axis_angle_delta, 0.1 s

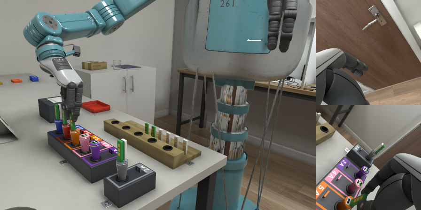R 521 -326 121, 1 2 -100, 42 91 2, 3, tips 12 34 124, 16 58 126, 7 45 62. L 464 92 310, 0 0 -100, -100 0 0, 96, tips 15 12 123, 21 -106 124, 4 -106 125. Base. Camera 947 70 313, -89 -36 -28, -39 92 4

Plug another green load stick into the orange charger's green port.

right position: -0.1 0.0 0.1; rotation: -0.52 0.82 0.22 0.2; gripper: 0.4; thumb: 0.1 -0.1 0.0; index: 0.0 0.2 0.0; middle: 0.0 0.0 0.0
left position: 0.0 0.0 0.0
base: 0.0 0.0 0.0
